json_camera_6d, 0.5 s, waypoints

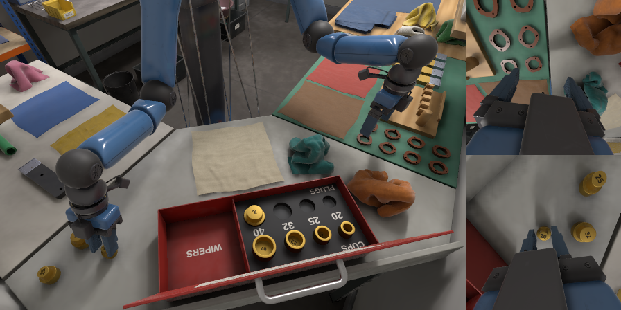R -303 216 586, -6 86 51, -97 -17 16, 33. L 426 -95 743, 2 64 77, -77 50 -40, 94. Base. Camera 625, -2 -64 -77
{"right": {"position": [-0.303, 0.216, 0.586], "rotation": [-0.223, 0.490, -0.843, -0.973, -0.166, 0.161], "gripper": 0.033}, "left": {"position": [0.426, -0.095, 0.743], "rotation": [0.641, 0.584, -0.498, -0.767, 0.503, -0.398], "gripper": 0.094}, "base": [0.000, 0.000, 0.000]}

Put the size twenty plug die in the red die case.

{"right": {"position": [-0.303, 0.212, 0.579], "rotation": [-0.223, 0.489, -0.843, -0.973, -0.166, 0.161], "gripper": 0.001}, "left": {"position": [0.426, -0.095, 0.743], "rotation": [0.641, 0.584, -0.498, -0.767, 0.503, -0.398], "gripper": 0.094}, "base": [0.000, 0.000, 0.000]}
